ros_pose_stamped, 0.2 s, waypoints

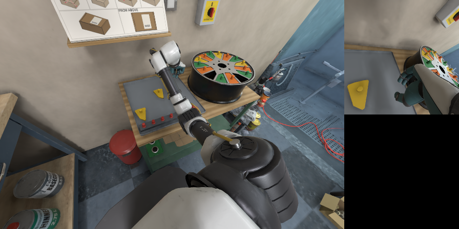R 545 -471 944, 0 0 -100, 47 -89 0, 26, tips 15 26 125, 23 67 125, 6 68 126, -10 40 66, -22 39 59. Base. Head -40 49. Camera 94 -55 1371, 44 -42 -80, -63 -77 5
pose: {position: {x: 0.5452, y: -0.4705, z: 0.9440}, orientation: {x: -0.971, y: -0.240, z: 0.001, w: 0.001}}
gripper: {position: 0.0262}
thumb: {thumb_x: 0.0151, thumb_y: 0.0265, thumb_z: 0.1248}
index: {index_x: 0.0234, index_y: 0.0674, index_z: 0.1255}
middle: {middle_x: 0.0058, middle_y: 0.0680, middle_z: 0.1256}
ring: {ring_x: -0.0103, ring_y: 0.0399, ring_z: 0.0660}
little: {little_x: -0.0217, little_y: 0.0386, little_z: 0.0593}
base: {forward: 0.0000, left: 0.0000, turn_left: 0.000}
head: {pan: -0.690, tilt: 0.851}

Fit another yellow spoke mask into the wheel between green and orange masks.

pose: {position: {x: 0.5718, y: -0.4340, z: 0.9070}, orientation: {x: -0.982, y: -0.188, z: 0.002, w: 0.001}}
gripper: {position: 0.0260}
thumb: {thumb_x: 0.0150, thumb_y: 0.0266, thumb_z: 0.1248}
index: {index_x: 0.0233, index_y: 0.0673, index_z: 0.1254}
ring: {ring_x: -0.0104, ring_y: 0.0399, ring_z: 0.0659}
little: {little_x: -0.0213, little_y: 0.0390, little_z: 0.0589}
base: {forward: 0.0000, left: 0.0001, turn_left: 0.001}
head: {pan: -0.689, tilt: 0.851}
